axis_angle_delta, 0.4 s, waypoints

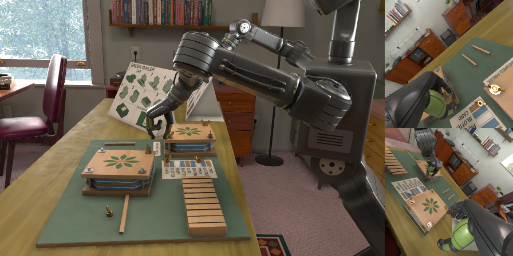R 463 -238 270, 0 0 -100, 69 72 0, 65, tips 15 7 124, 21 87 125, 4 87 125, -13 87 121, -27 90 109. L 539 100 126, -1 0 -100, -93 -38 1, 13, tips 15 -27 124, 15 -67 126, 6 -43 73, -10 -41 65, -21 -40 59. Base. Camera 23 1074 508, 36 -88 -31, -92 -38 2

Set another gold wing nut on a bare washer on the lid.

right position: 0.0 0.1 0.0; rotation: 0.98 0.19 -0.01 0.3; gripper: 6.6; thumb: 0.0 0.0 0.0; index: 0.0 0.0 0.0; middle: 0.0 0.0 0.0; ring: 0.0 0.0 0.0; little: 0.0 0.0 0.0
left position: -1.0 -4.2 -3.4; rotation: -0.03 -0.09 -1.00 3.4; gripper: 1.4; thumb: 0.0 0.1 0.0; index: -0.1 0.0 0.0; middle: 0.0 0.0 0.1; ring: 0.0 0.1 0.1; little: 0.0 0.1 0.1
base: 0.0 0.0 0.0
